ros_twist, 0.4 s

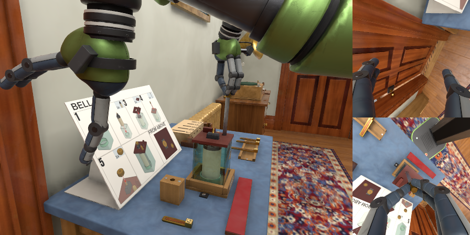R 507 -34 287, -14 11 -98, -85 49 18, 2, tips 0 -9 145, 12 8 146, -12 12 146. L 563 434 292, 65 29 -71, -64 -29 -71, 126, tips 0 75 145, 12 -74 147, -12 -74 147. Base. Camera 230 579 378, 58 -77 -26, -80 -61 1

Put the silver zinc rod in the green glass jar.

right_twist: {linear: {x: 0.002, y: 0.007, z: -0.096}, angular: {x: -0.04, y: 0.02, z: 0.00}}
right_gripper: {position: 0.000}
right_thumb: {thumb_x: 0.000, thumb_y: 0.000, thumb_z: 0.000}
right_index: {index_x: 0.000, index_y: 0.000, index_z: 0.000}
right_middle: {middle_x: 0.000, middle_y: 0.000, middle_z: 0.000}
left_twist: {linear: {x: 0.000, y: 0.000, z: 0.000}, angular: {x: 0.00, y: 0.00, z: 0.00}}
left_gripper: {position: 0.126}
left_thumb: {thumb_x: 0.000, thumb_y: 0.000, thumb_z: 0.000}
left_index: {index_x: 0.000, index_y: 0.000, index_z: 0.000}
left_middle: {middle_x: 0.000, middle_y: 0.000, middle_z: 0.000}
cmd_vel: {linear: {x: 0.000, y: 0.000}, angular: {z: 0.000}}
